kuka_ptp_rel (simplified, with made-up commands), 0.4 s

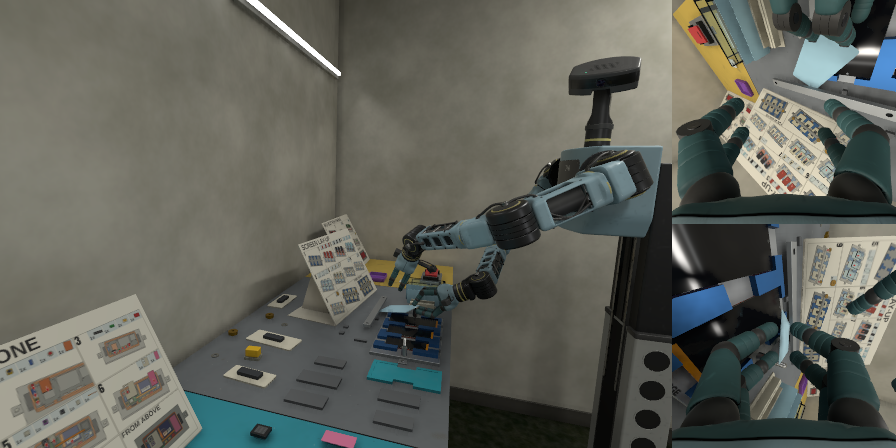R joints 36 4 -90 70 -27 -75 106, 517 10 71, 88 -12 -47, 46 -8 88, 12, tips 19 -14 131, 19 14 131, -19 14 131, -19 -14 131. L joints 63 29 -85 74 97 -34 -69, 582 4 172, 27 -67 -69, 25 74 -62, 83, tips 18 49 131, 19 -49 131, -19 -49 131, -19 49 131. Torso joints 833. Base. Camera 430 1224 521, 30 -94 -15, -95 -31 2

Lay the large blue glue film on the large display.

R: PTP_REL {A1 -0.08, A2 0.00, A3 0.00, A4 -0.12, A5 -0.09, A6 0.10, A7 0.09}
L: PTP_REL {A1 -0.08, A2 -0.22, A3 0.00, A4 -0.25, A5 0.00, A6 0.05, A7 -0.08}
L: GRIP(83.1)
